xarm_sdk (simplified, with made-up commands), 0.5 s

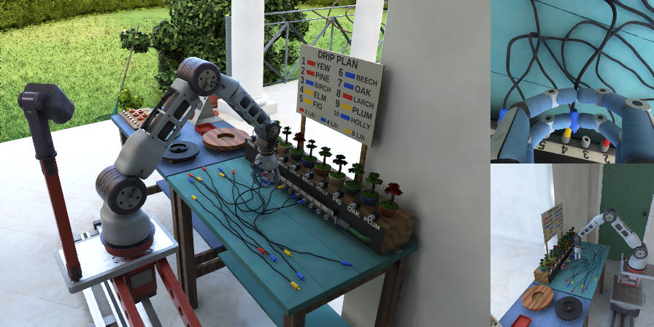R 306 -584 76, 0 -1 -100, 96 27 -1, 0, tips 19 -1 130, 18 13 129, -18 13 130, -18 -9 130. Base. Camera -831 299 915, 73 -50 -46, -56 -83 0
arm.set_servo_cartesian([306.1, -584.0, 76.0, -179.7, 0.3, 105.4])
arm.set_gripper_position(0)
arm.move_thumb(18.7, -1.0, 129.6)
arm.move_index(18.4, 12.9, 128.9)
arm.move_middle(-18.4, 13.3, 130.0)
arm.move_ring(-18.4, -8.6, 130.2)
base.move(0.0, 0.0, 0.0)

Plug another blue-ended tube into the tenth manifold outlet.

arm.set_servo_cartesian([185.3, -593.9, 74.1, -179.6, 0.3, 91.7])
arm.move_thumb(18.7, 12.0, 118.5)
arm.move_index(18.4, -6.9, 115.7)
arm.move_middle(-18.4, -10.6, 113.9)
arm.move_ring(-18.4, 14.4, 113.1)
